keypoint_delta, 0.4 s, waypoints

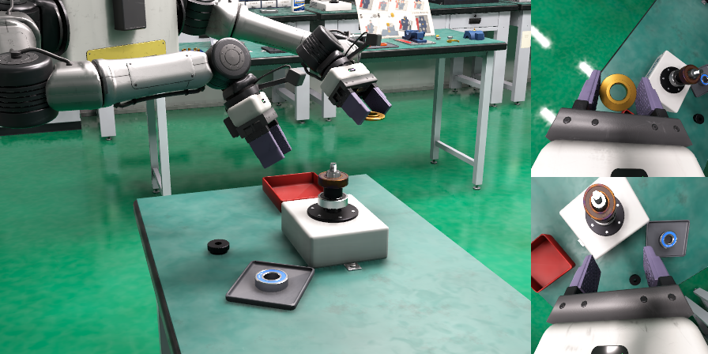R 11 350 1138, 49 85 -20, -18 -12 -98, 68. L 200 324 1319, 54 60 -59, -73 -1 -68, 55. Base. Camera 521, -1 33 95, 100 2 0

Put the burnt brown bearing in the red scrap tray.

R544498515554459479524474486 L520508549524501516502500511 B500500500
